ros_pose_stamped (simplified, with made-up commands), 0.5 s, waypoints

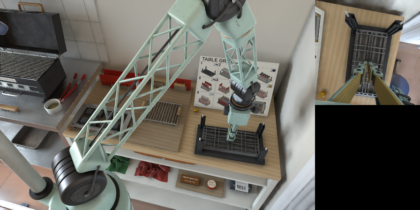R 592 -406 72, 0 0 -100, -98 -20 0, 5. Base. Camera -176 -402 1054, 61 32 -72, 41 -91 -5
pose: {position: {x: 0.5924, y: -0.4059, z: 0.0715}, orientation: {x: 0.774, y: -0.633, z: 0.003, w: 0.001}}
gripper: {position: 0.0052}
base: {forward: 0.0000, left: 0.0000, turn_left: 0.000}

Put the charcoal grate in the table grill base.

pose: {position: {x: 0.5925, y: -0.4059, z: 0.0714}, orientation: {x: 0.772, y: -0.636, z: -0.001, w: 0.004}}
gripper: {position: 0.0292}
base: {forward: -0.0001, left: 0.0005, turn_left: 0.001}
